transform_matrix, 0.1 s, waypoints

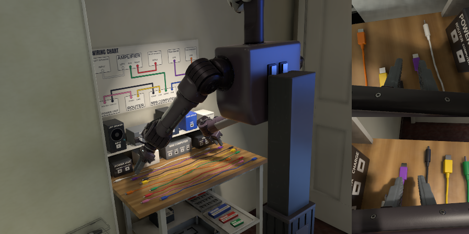R 581 -276 896, 9 -60 -79, -99 -15 0, 25. L 575 288 906, 16 57 -81, 97 -26 0, 27. Base. Camera -696 850 1565, 81 -52 -27, -56 -83 -7
right matrix: 0.120 -0.989 0.089 0.581 -0.786 -0.149 -0.600 -0.276 0.607 0.002 -0.795 0.896; gripper: 0.025
left matrix: 0.210 0.965 0.156 0.575 0.778 -0.262 0.571 0.288 0.592 0.001 -0.806 0.906; gripper: 0.027
base: 0.000 0.000 0.000

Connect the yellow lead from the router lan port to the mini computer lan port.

right matrix: 0.123 -0.988 0.095 0.581 -0.784 -0.156 -0.601 -0.276 0.609 0.000 -0.793 0.896
left matrix: 0.119 0.989 0.092 0.584 0.783 -0.150 0.604 0.270 0.611 0.001 -0.792 0.898
